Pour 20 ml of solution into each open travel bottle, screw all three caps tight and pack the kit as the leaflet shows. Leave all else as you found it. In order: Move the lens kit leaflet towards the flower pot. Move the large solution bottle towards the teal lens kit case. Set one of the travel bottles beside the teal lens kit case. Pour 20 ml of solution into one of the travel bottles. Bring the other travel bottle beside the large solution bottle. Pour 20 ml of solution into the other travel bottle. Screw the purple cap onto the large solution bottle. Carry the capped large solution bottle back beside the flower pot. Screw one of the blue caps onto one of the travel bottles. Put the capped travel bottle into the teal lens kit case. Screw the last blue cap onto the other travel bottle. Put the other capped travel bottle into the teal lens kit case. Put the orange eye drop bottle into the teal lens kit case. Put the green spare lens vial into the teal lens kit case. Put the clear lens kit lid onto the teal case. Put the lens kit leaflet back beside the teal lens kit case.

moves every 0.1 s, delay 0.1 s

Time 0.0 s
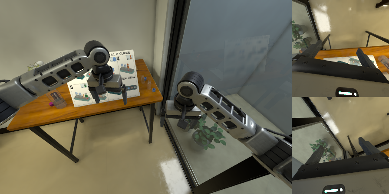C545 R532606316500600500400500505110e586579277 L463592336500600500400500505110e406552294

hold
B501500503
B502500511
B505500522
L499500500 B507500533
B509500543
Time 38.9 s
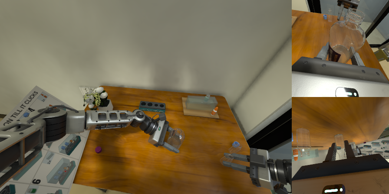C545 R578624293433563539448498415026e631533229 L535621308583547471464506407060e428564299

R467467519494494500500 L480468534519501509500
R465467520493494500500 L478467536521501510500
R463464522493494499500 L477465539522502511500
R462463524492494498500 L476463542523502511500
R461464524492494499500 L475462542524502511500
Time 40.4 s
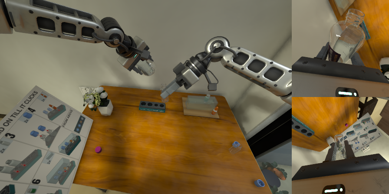C545 R511572333433572481484461409026e594544292 L499565368544576548434563460060e421501300

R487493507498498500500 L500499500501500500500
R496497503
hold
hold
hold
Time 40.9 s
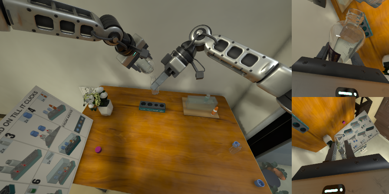C545 R506570336434572477486459410026e590543295 L499565368544576549433564461060e421501300

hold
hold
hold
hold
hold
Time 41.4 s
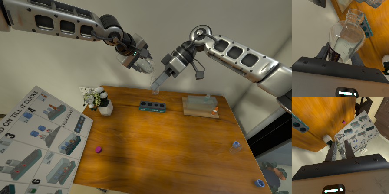C545 R506570336434572477486459410026e590543295 L499565368544576549433564461060e421501300

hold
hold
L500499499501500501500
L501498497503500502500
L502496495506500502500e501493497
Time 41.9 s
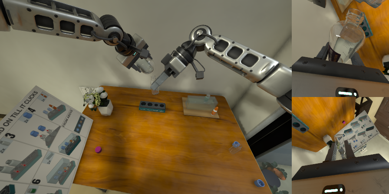C545 R506570336434572477486459410026e590543295 L499565368543575550433563462060e421499299

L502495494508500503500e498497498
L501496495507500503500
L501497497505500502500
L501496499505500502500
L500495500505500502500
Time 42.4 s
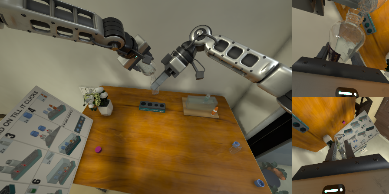C545 R506570336434572477486459410026e590543295 L500563366540571558430564470060e421498299

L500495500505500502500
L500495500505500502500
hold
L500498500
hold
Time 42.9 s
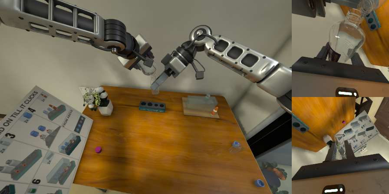C545 R506570336434572477486459410026e590543295 L500561366537568563428564474060e421497298

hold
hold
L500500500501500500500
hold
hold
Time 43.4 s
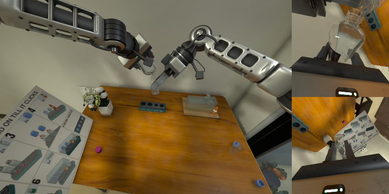C545 R506570336434572477486459410026e590543295 L500560366537567564428564475060e421497298

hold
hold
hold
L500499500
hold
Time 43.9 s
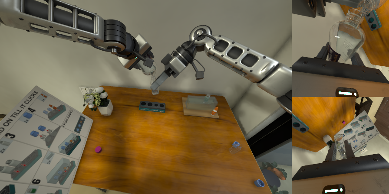C545 R506570336434572477486459410026e590543295 L500561366537567564428564475060e421497298

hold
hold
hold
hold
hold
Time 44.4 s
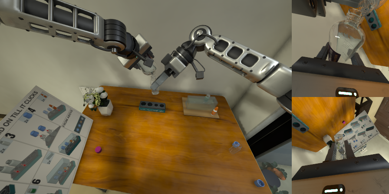C545 R506570336434572477486459410026e590543295 L500560366537567564428564475060e421497298

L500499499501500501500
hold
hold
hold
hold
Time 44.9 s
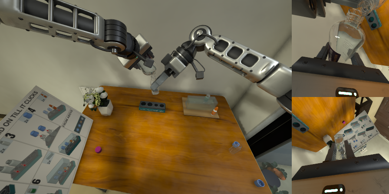C545 R506570336434572477486459410026e590543295 L500560366537567565427564475060e421497298

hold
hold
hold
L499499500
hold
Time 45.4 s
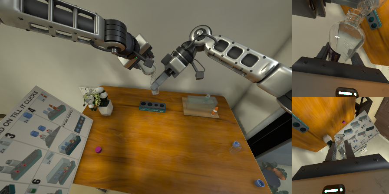C545 R506570336434572477486459410026e590543295 L500560366537567565427564476060e421497298

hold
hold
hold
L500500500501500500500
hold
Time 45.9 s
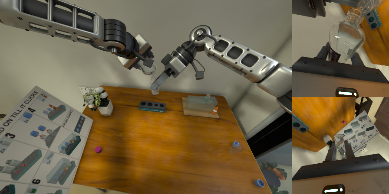C545 R506570336434572477486459410026e590543295 L500560366537567565427564476060e421497298

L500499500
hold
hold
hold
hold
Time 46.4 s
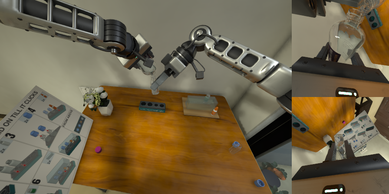C545 R506570336434572477486459410026e590543295 L500560366537566565427564476060e421497298

hold
hold
hold
hold
hold
